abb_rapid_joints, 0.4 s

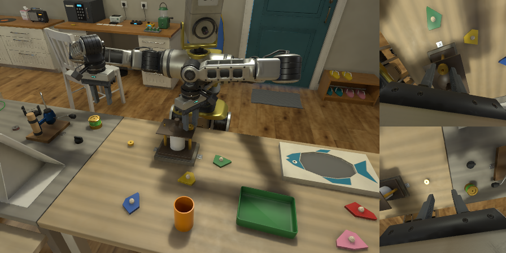R joints 113 70 -85 116 -70 110 -131, 347 -303 206, 0 0 -100, 1 -100 0, 42. L joints 116 23 -98 112 -67 84 -37, 344 38 152, 0 0 -100, 84 -54 0, 35. Torso joints 357. Base. Camera 1050 196 659, -79 -18 -58, -23 97 1
T_ROB_R: MoveAbsJ [113.5,70.3,-85.3,116.2,-70.3,110.0,-130.8], vmax, fine, tool0;
T_ROB_R: g_MoveTo 42.4;
T_ROB_L: MoveAbsJ [116.2,23.5,-97.9,111.9,-66.5,84.0,-36.9], vmax, fine, tool0;
T_ROB_L: g_MoveTo 34.5;
Set_torso [357.1];
Set_base [0.0,0.0,0.0];

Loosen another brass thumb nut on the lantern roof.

T_ROB_R: MoveAbsJ [113.5,70.3,-85.3,116.2,-70.2,110.1,-130.8], vmax, fine, tool0;
T_ROB_L: MoveAbsJ [111.0,23.9,-92.2,111.8,-69.8,88.8,-86.1], vmax, fine, tool0;
Set_base [0.0,-0.1,0.0];
